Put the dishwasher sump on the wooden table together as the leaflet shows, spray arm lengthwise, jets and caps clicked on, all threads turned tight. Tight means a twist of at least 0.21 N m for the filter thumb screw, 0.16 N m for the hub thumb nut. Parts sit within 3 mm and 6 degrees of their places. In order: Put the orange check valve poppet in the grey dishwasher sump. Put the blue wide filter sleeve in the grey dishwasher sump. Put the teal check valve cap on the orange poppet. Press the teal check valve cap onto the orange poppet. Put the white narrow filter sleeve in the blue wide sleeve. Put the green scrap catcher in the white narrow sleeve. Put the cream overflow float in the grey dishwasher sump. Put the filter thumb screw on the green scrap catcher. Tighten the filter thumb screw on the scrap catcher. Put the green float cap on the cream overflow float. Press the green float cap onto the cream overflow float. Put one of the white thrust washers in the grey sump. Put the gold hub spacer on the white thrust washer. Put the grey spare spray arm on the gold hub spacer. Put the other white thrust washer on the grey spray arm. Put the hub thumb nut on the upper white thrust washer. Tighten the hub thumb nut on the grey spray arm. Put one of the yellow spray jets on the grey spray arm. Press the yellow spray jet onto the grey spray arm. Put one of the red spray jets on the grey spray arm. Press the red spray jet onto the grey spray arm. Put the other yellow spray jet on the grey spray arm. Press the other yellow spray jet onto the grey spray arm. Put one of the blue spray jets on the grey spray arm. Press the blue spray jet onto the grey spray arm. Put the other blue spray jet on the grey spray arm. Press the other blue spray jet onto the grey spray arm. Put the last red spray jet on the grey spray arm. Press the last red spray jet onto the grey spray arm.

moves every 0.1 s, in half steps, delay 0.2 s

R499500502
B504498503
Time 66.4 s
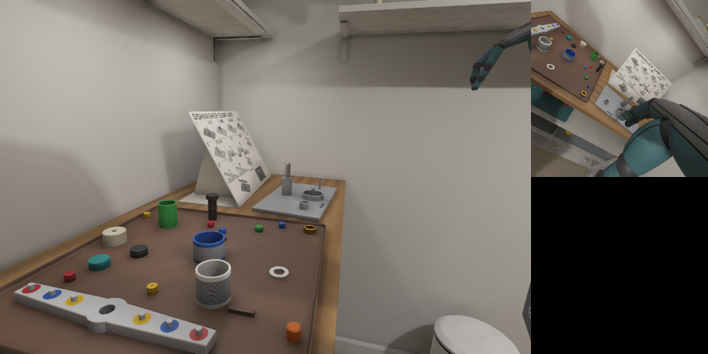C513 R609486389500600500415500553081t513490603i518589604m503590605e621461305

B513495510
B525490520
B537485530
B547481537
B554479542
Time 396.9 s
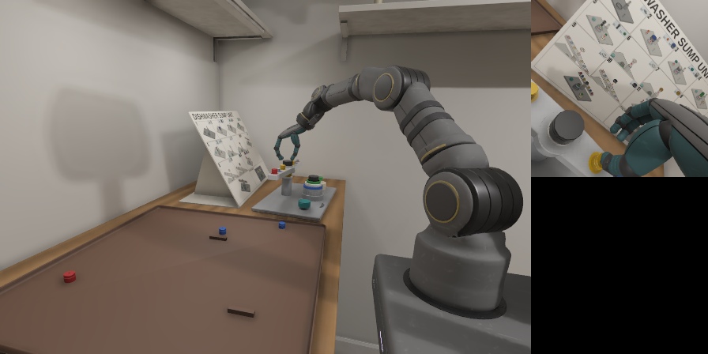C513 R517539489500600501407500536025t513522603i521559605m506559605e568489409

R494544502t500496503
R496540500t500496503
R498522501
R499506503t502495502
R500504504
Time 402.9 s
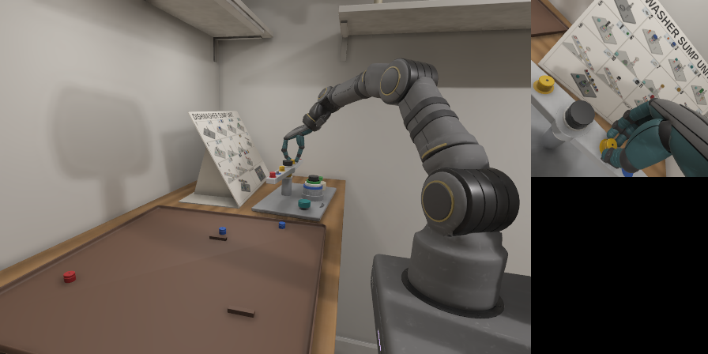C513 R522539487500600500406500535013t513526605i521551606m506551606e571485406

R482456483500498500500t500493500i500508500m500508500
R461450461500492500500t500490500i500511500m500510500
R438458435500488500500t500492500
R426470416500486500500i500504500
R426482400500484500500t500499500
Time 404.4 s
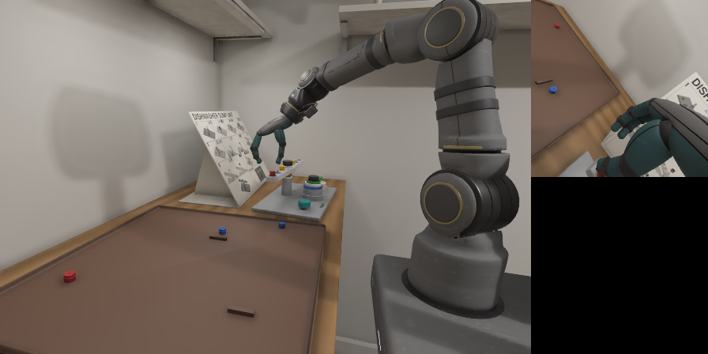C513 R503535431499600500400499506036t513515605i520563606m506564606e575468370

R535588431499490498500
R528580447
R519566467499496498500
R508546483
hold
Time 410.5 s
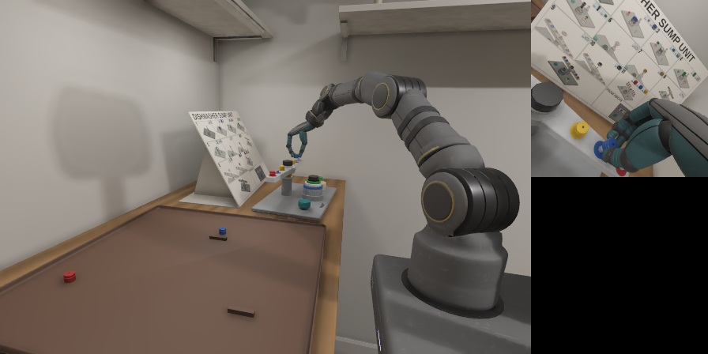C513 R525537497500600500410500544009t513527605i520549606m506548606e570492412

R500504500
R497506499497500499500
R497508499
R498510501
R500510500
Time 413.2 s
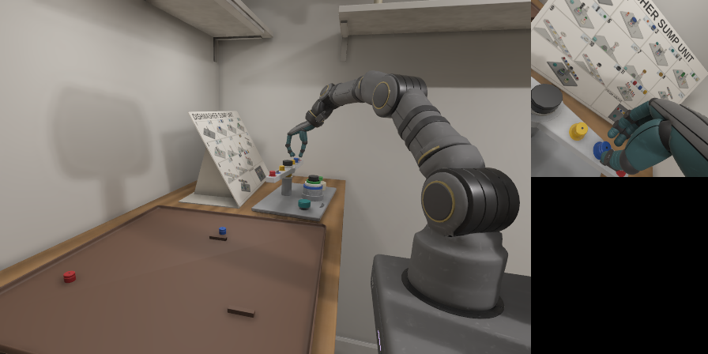C513 R525536497500600500410500545020t512522605i520555606m506554606e569492412

R478502509
R478502509
R484502505
hold
hold
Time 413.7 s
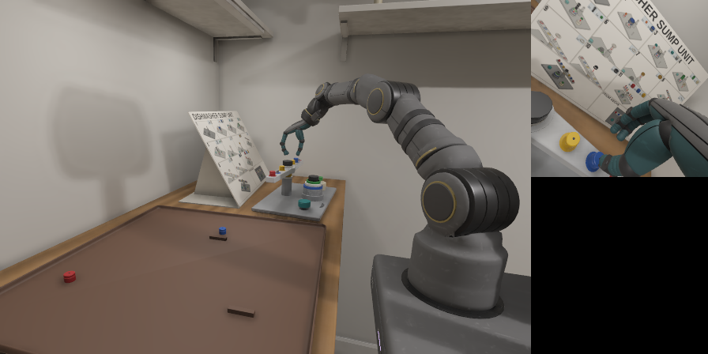C513 R521536498500600500410500544029t512519604i520560606m506560606e567496415

hold
R499508503
R499516503
R499526503
R499532503
R499536503
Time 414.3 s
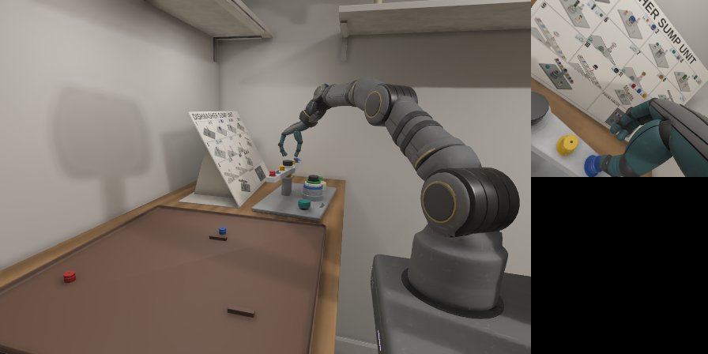C513 R521538499500600500410500545029t512519604i520560606m506560606e567497415

R499544503
R499548506
R497550507t501498502
R493550507
R492548505t501496504
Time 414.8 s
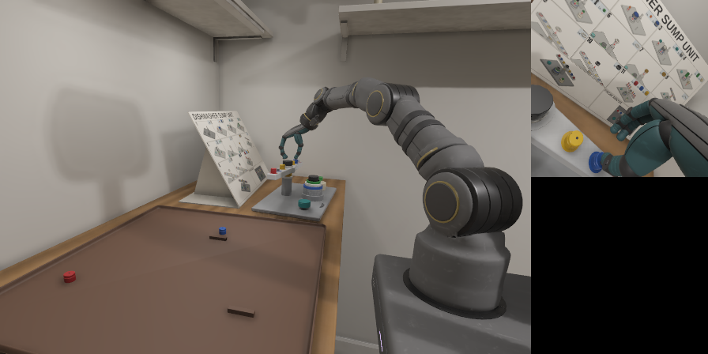C513 R521539499501600501411500545026t512522602i520560606m506560606e567497415

R493546504t501495504
R495540503
R498522504t502495503
R500504504t503494502
R500502507t504494501
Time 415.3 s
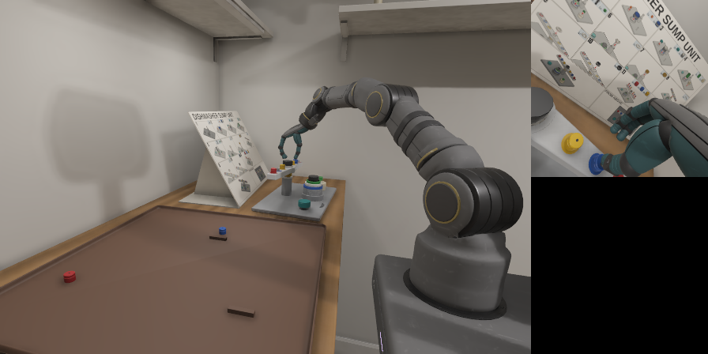C513 R521539498502600501411501545026t510521605i520560606m506560606e566497415

R502510506t504494501
R499528503t504495500
R501544502
R501550502
R501554502t504496500
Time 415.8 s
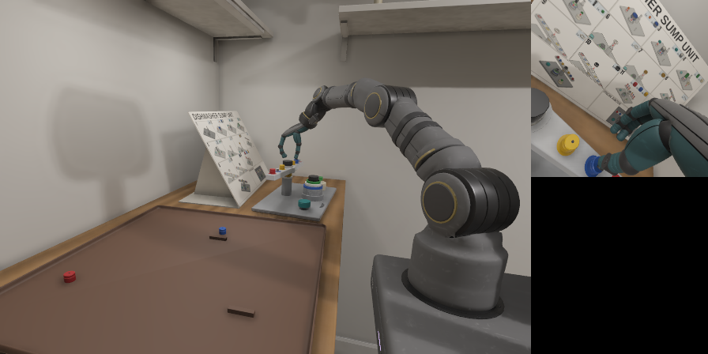C513 R521538499500600501410500545029t512518606i520560606m506560606e567497415

R498552504t504495500
R496548505
R494526506
R495504503t505493503
R497488502
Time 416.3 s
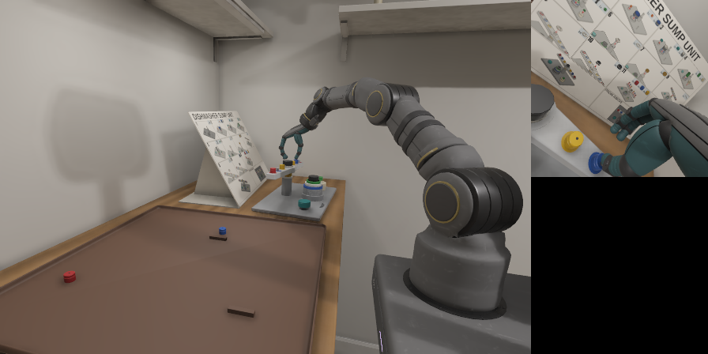C513 R521539499501600501411501545027t512520603i520560606m506560606e567497415

R497478499
R502478499
R507486496t499502500
R518494491501500502500t497504499
R526500486t497505499
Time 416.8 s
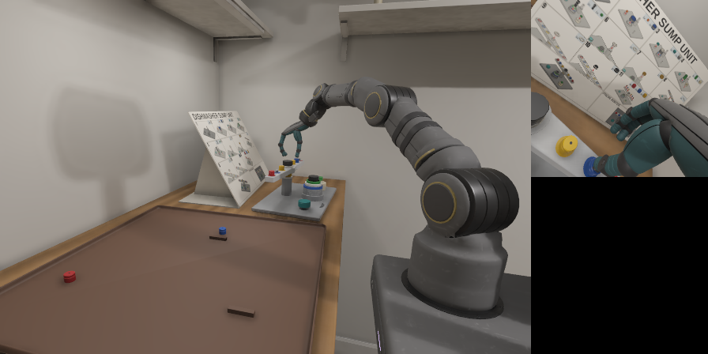C513 R521536499500600500410501544034t516514606i520560606m506560606e567496415

R522506486
R514512491
R503520498
R500526500
hold
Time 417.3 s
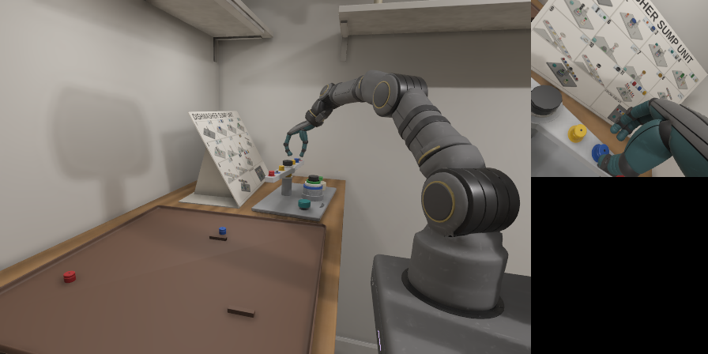C513 R525537496500600500410500544029t513519605i520560606m506560606e570491412

R499510498
hold
hold
hold
R502500499t500503499i500498499m500498499
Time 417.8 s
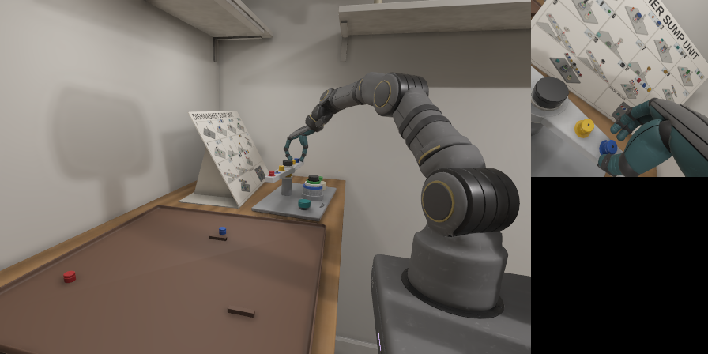C513 R525540496500600500410500544029t513519605i520560606m506560606e570491412

R503500498t500508498i500496499m499496498
Rt500502500i500498500m500498500
Rt500505499i500497500m500497500
Rt501510498i499495499m500495499
R500500500t500497500i500501500m500501500
hold
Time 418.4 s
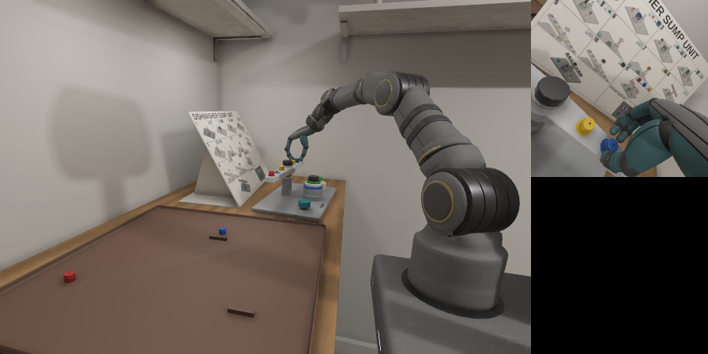C513 R526540496500600500410500544016t513527603i520555605m505555605e570491411

Rt499497502i500500501m500499501
Rt499502501i500497500m500496500
Ri500496500m500495500
Rt500505500i500495500m500495500
Rt500505500m500495500
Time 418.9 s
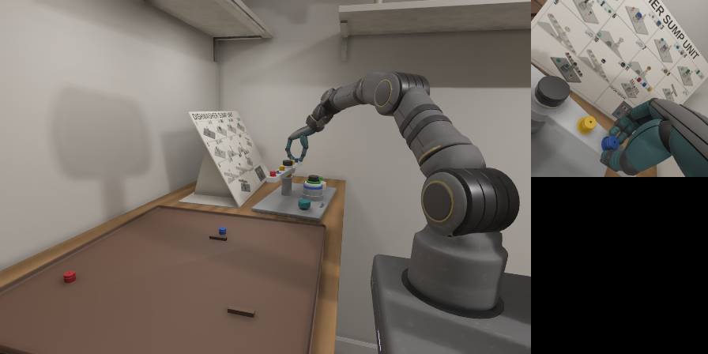C513 R526540496500600500410500544016t513525605i520554605m505553605e570491411

Rt500505500i500495500m500495500
Rt500499500i500495500m500501500
Rt501504499i500499500m500498499
Rt501508497i500499499m500497498
R496500500t501507498i500500499m500498499
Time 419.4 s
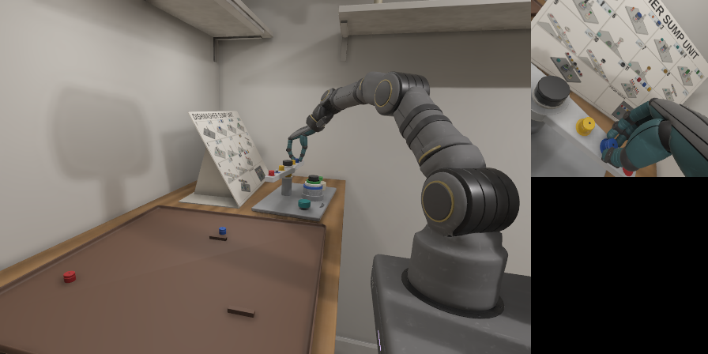C513 R526540496500600500410500544011t512526605i520550606m506550606e570491411

R494498502i499498499m500497499
R494494502i499497499
R496488500
R497490499
hold
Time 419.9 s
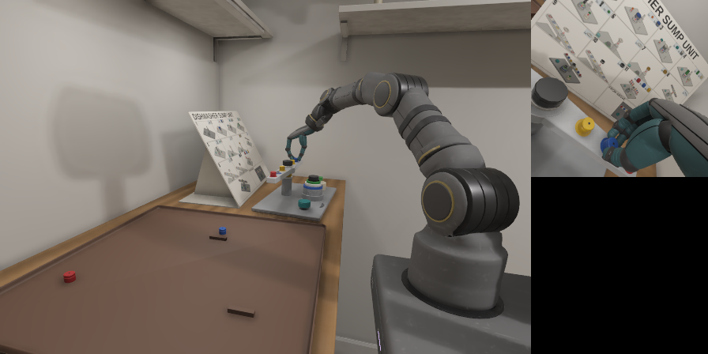C513 R525539496500600500410500544010t513528604i520551605m506550605e570491412

hold
R499500498t500504499i500498499
R499504498t500501500i500499500m500499500
R499502498t500499500i500501500m500501500
R499496498t500499500i500502500m500502500
R497478499t500498500i500503500m500502500
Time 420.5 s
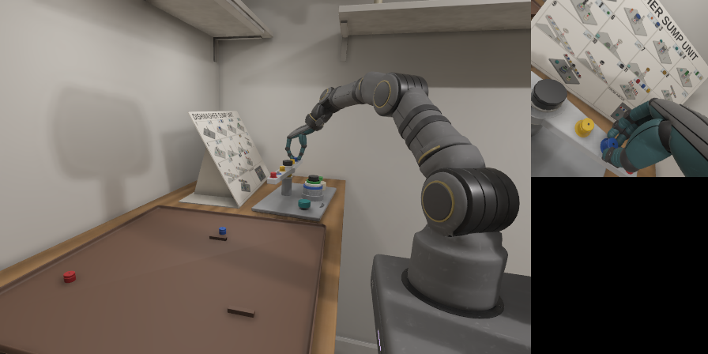C513 R525539496500600500410500544012t512527605i520551605m506551606e570491412

R492462495t500498500i500503500m500503500
R467456478500504500500t501495500i500505500m500506500
R441458459500506500500t501490500i500510500m500511500
R418466438500510500500
R408474425500512500500
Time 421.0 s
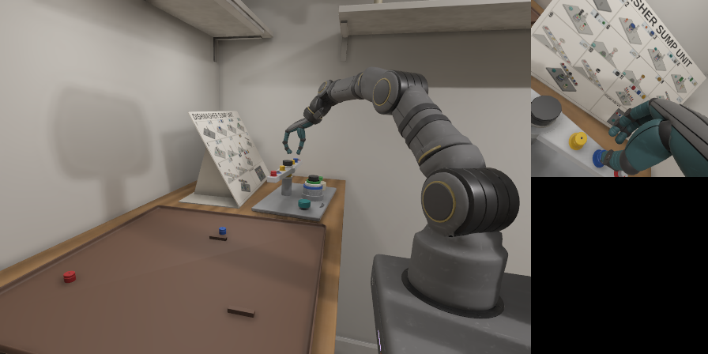C513 R520532493500600500411500546025t513521605i520558605m506558606e568488409

R407488417500514500500
R411498412500514500500
R415510407500514500500
R420518404500514500500
R427524399498514501500
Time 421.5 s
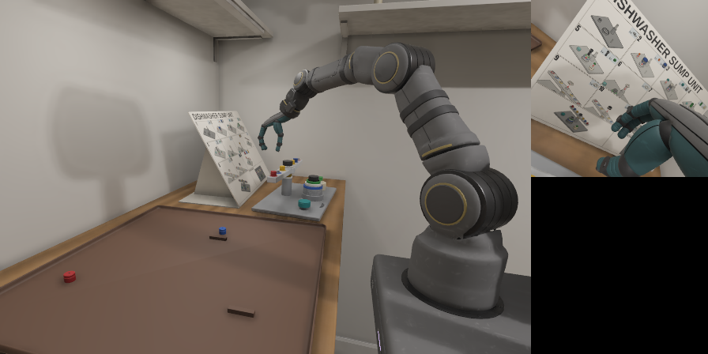C513 R500530474500600501417500555036t513515605i520564605m506564606e563478394

R434526395498514501500
R442528392500514500500
R447530389500514500500
R453534388500514500500
R460538388500514500500
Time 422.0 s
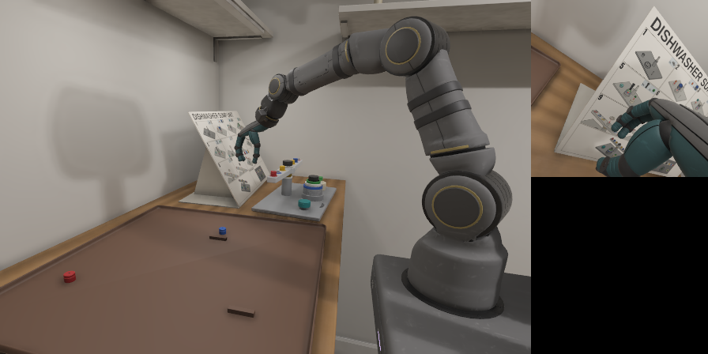C513 R485536449500600501424499564036t513515605i520564605m506564606e561473380

R468542385500514500500
R474544384498512501500
R480544385498512501500
R485546386497510499500
R491548395499508498500
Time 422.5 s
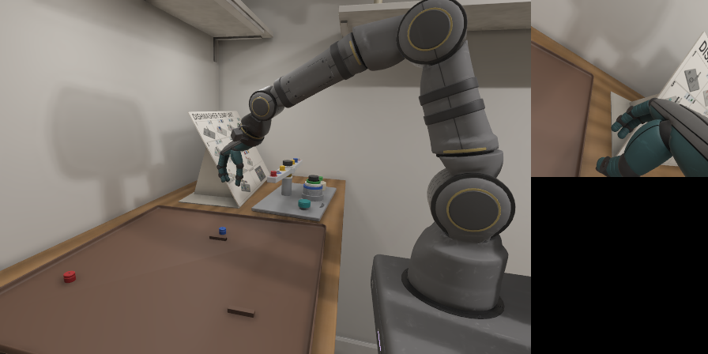C513 R478546423499600501430499572036t513515605i520564605m506564606e563470370

R495550406500506500500
R499548434500506500500
R499544461
R499528484
hold
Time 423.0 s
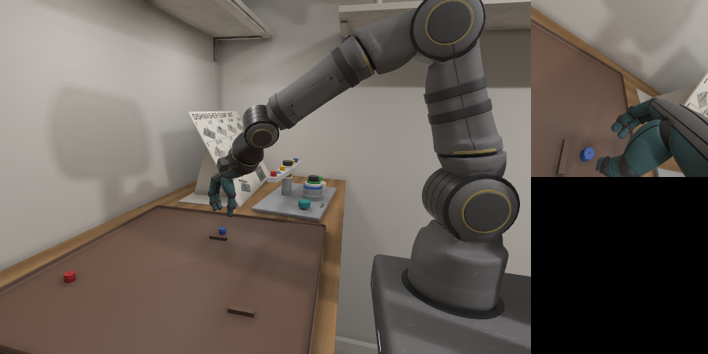C513 R477557404500600501434499575036t513515605i520564605m506564606e561470365

hold
R501500502
hold
R501502502t500504500i500497500m499496500
R499512503t500506500i500495500m499494500
R499524503t500506500i500495500m500494500
R498530501t500505500i500495500m500494500
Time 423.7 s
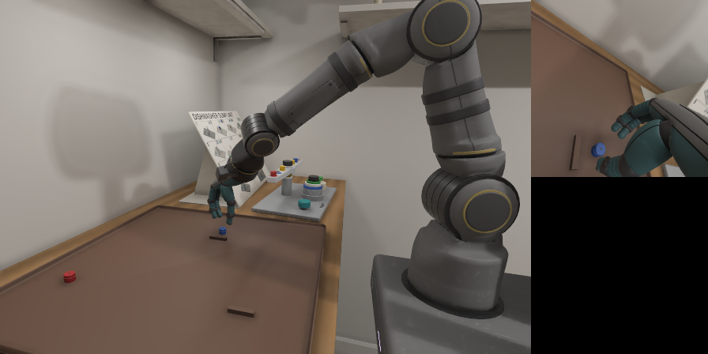C513 R477559403500600500434500575032t513517605i520562605m505562606e560471365

R498530501t500505500i500495500m500494500
R500524500t499505500i500495500m500494500
R501518502t499505500i500495500m500494500
Rt500505500i500495500m500494500
Rt500506500i500494500m500494499
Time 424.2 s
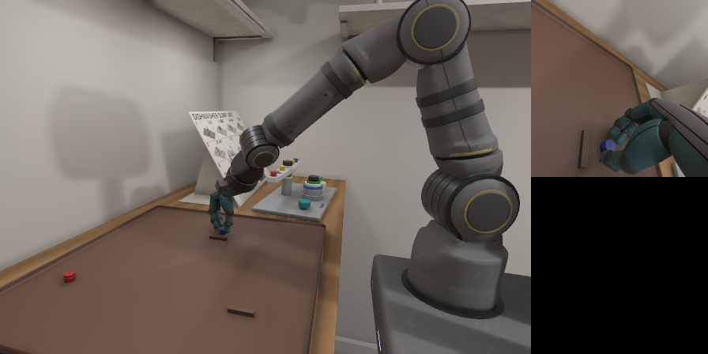C513 R477565403500600500434500575014t513526605i520553605m505551606e557472365

Rt500501500i500499500m500493499
Rt500505498i499498499m500498498
Rt501510496i499497498m500497498
Rt501509497m500499499
Rt501507498m500498499
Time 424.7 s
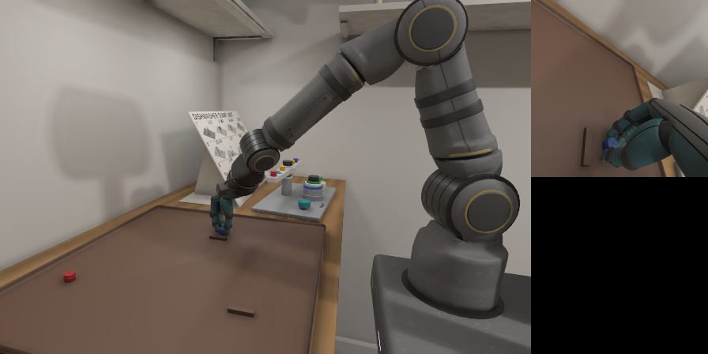C513 R477566403500600500434500575009t513527605i520551605m505547606e557472365

hold
hold
R498492501
R498484501t500506498m499497498
R498474501i499496499
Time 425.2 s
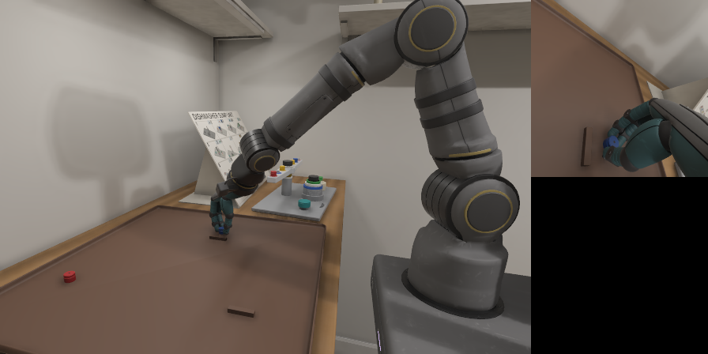C513 R477566403500600500434500575009t513529604i520551605m506548606e557472365

R500468504m500497499
R497456518500496500500
R492446540500494500500t500507498
R489440569500488500500
R489438592501484502500
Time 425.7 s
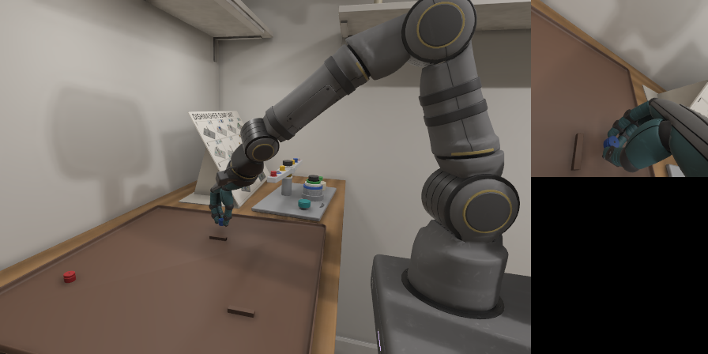C513 R477558405500600501433499574008t513529604i520551605m505548605e560471366

R498438605501480502500
R508438611501476502500
R524442610501474502500i499495499m500496498
R538446606501472502500
R558448596501472502500t500508498
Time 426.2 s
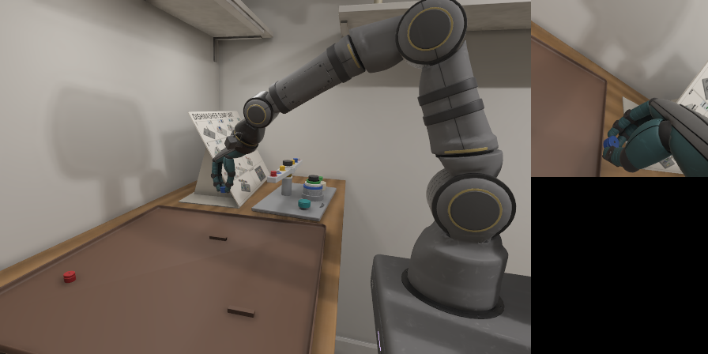C513 R476544426499600501424499564008t513529604i520551605m506548605e562471374

R577452584501472502500
R594460571502472503500
R603470558501474502500
R605490543501476502500
R597506531501480502500
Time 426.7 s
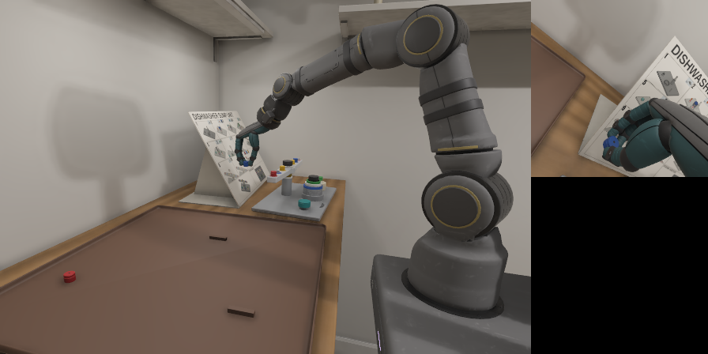C513 R492533446497600501412497547008t513529604i520551606m506548605e569471378

R573524518500486500500
R544530510500492500500
R518524503
R506512501
hold
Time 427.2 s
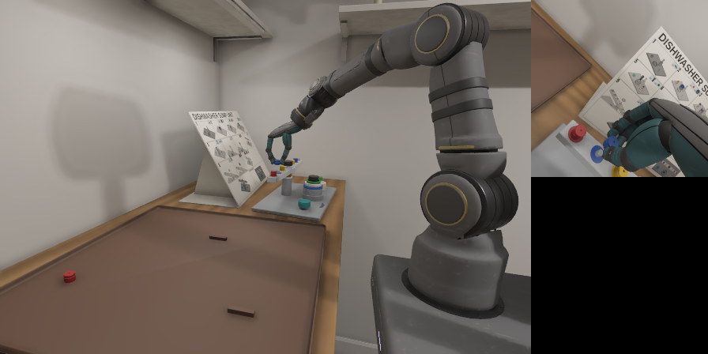C513 R509536452496600501407496536008t513529604i520551606m506548605e572470379

hold
hold
R497500499496500500500
R496502500492500505500
R497506502
R498510501
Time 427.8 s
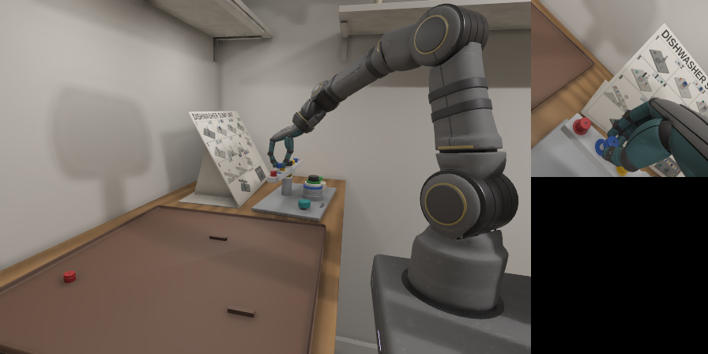C513 R510537452496600499407496535008t513529604i520551606m506548605e572470379

R497510499
R499512498
R499510498
R500508500
R498504501
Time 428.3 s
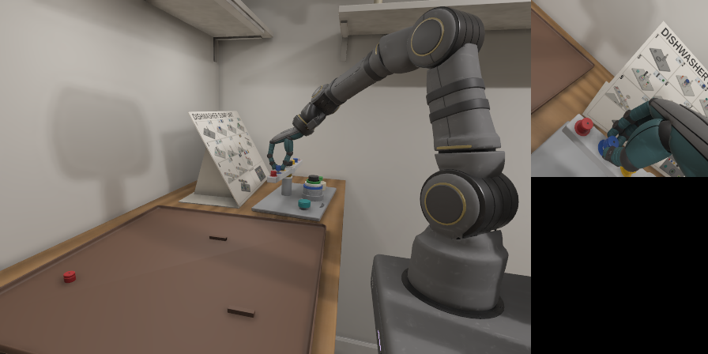C513 R509539452494600497407495536008t513529604i520551606m506548605e572471380

R499504503m499497499
hold
hold
hold
Rt500504499i500498499m500499499
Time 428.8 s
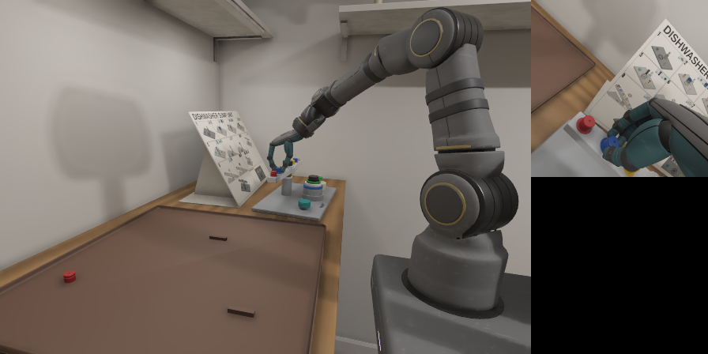C513 R509540452494600497407495536008t513529604i520551606m505548605e572471381

R498498501t500499500i500499500m501500500
R498494501i500501500m500501500
R498490501499500498500t500498500i500502500m500502500
R499482498503500493500t500498500i500503500m500503500
R497474499507500489500t500497500i500503500m500503500
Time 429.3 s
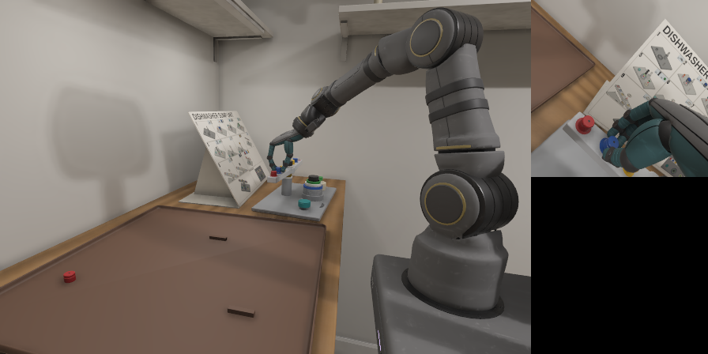C513 R509540452494600497407495536011t512527605i521552606m505549605e572471381

R494476499505500490500t500492500i500507500m500509500
R491484501503500493500t500494500
R484496505m500506500
R479500508
R475502509i499500500
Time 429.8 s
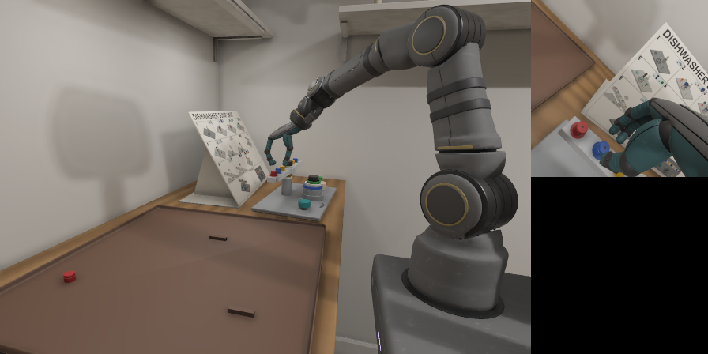C513 R509535452500600500407500536026t512520605i521559606m505558605e571470380

R476502508
R484502505
hold
hold
hold
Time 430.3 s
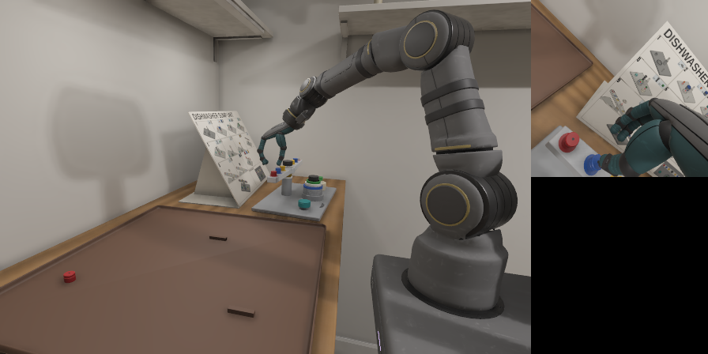C513 R504536454500600500407500536027t512520605i520560606m505559605e569471382

R500508500
R500518500
R500524500
R499526498
R499528498t500499500
R499536498
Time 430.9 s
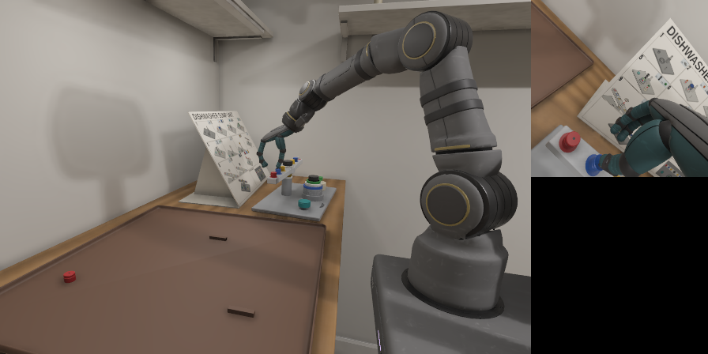C513 R504538454500600500407500536027t512520604i520560606m505559605e569472383

R497536499
R494536499t501498501
R496502505500500500500t502496502m500501500
hold
Rt502495502
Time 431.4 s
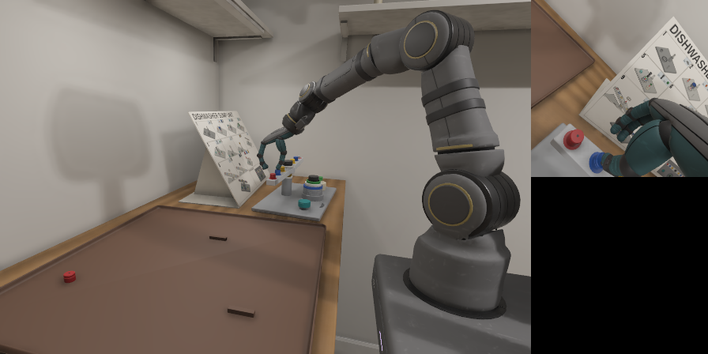C513 R504539453501600501407500536026t511521603i520560606m505559605e569472383

Rt501496501
hold
hold
R497504499
R497498499
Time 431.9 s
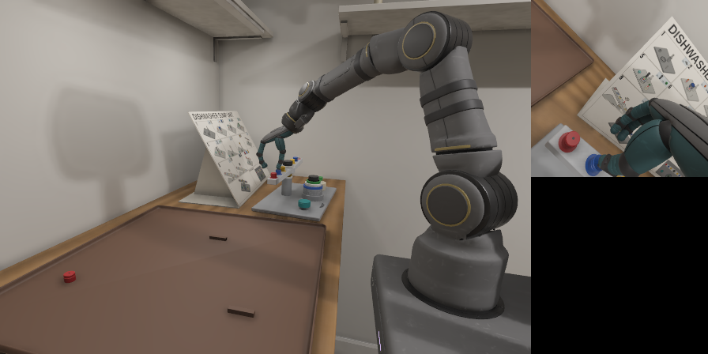C513 R504539454500600501407500536029t513518605i520560606m505560605e569472382

R497488499498498501500
R499482498
R503484498t501500500
R511492495t499502500
R522498491
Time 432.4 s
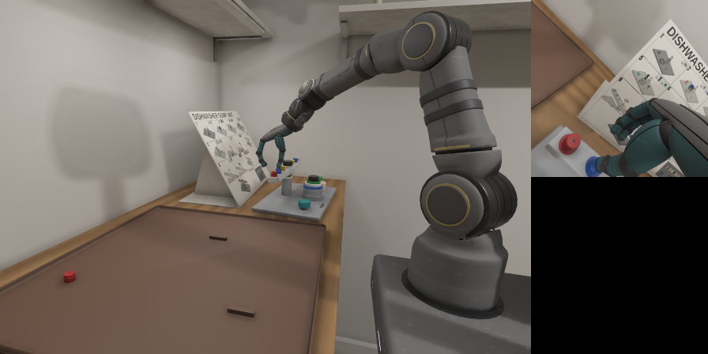C513 R504537454500600500406500535031t513516605i520560606m505560605e569471382

R527502490
R521508492
R510516496
R503524498
R500524500
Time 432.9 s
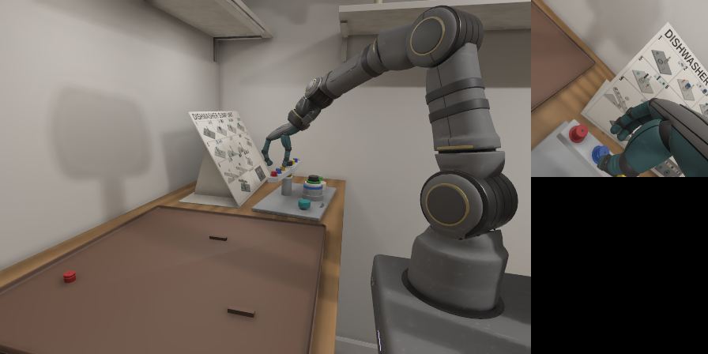C513 R508537452500600500406500535029t513518605i520560606m505560605e571470379

R500516500
hold
hold
hold
R501498502t500503500i500498500m500497500
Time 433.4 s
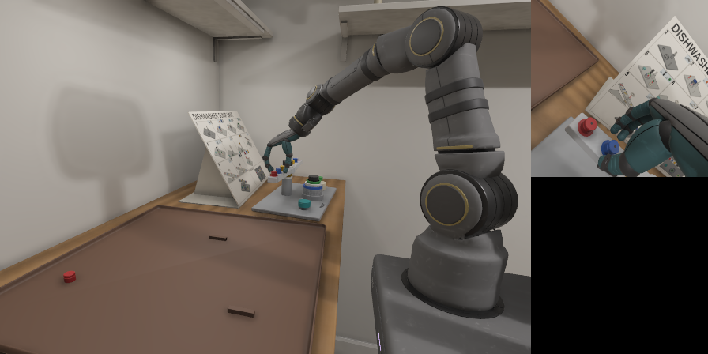C513 R509541452500600500406500535029t513518605i520560606m505560605e571471380

R502496503t500506498i500497499m500498499
Rt500502500i500498500m500498500
hold
R500500500t500499500
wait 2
Rt500505500i500494500m500495500
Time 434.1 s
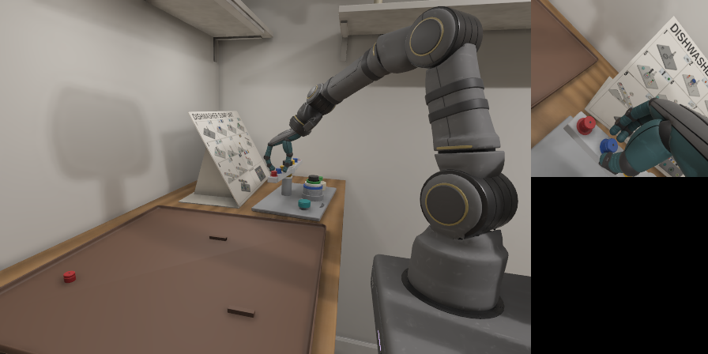C513 R509540452500600500406500535024t513521604i520557606m505558605e571471380

hold
Ri500494500m500495500
Rt500504500i500494500m500495500
Rt500505500i500494500m500495500
Rt500500499i500498500m500494500
Rt500502499i500497499m500499499
